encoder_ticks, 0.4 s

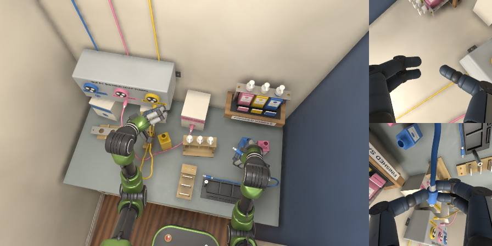R joints -7 22 131 -8 -97 -153, 581 -144 1124, 31 23 -92, -92 33 -23, 7, tips 0 -10 125, 12 14 130, -12 15 130. L joints 10 34 130 13 -112 -58, 648 197 1293, 79 -59 -17, 28 60 -75, 29, tips 0 23 129, 12 -22 130, -12 -23 130. Torso joints 616. Base. Camera 249 28 2173, 37 8 -93, 19 -98 -1
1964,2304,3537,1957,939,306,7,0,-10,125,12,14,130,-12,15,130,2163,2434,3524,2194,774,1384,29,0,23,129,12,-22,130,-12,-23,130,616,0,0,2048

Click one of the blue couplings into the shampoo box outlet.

1929,2427,3617,1855,850,379,0,0,9,110,12,-7,118,-12,-6,117,2123,2265,3586,2292,808,1680,29,0,24,129,12,-23,130,-12,-22,130,616,0,0,2048
